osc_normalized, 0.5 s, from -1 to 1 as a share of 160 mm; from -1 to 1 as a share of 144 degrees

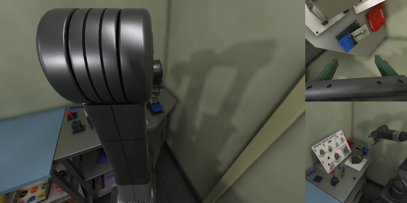R 503 -170 232, 54 -20 -82, 79 -23 57, 90. Base. Camera -84 -19 601, 79 -17 -59, -21 -98 0

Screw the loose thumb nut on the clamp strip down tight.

done
